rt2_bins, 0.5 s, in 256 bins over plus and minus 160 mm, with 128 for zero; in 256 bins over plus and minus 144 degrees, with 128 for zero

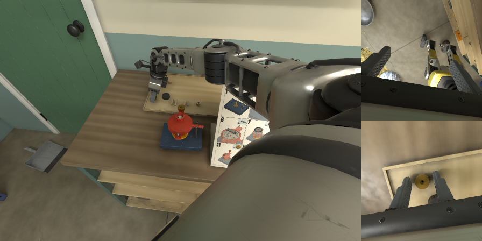R 609 -321 828, 19 18 -97, 70 -71 0, 40. L 292 278 1247, 0 0 -100, 0 -100 0, 110. Base. Head -41 51. Camera 98 -50 1342, 48 -41 -77, -65 -76 0

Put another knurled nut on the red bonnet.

0 128 128 128 128 128 128 254 128 128 128 128 128 128 0 128 128 128 128 128
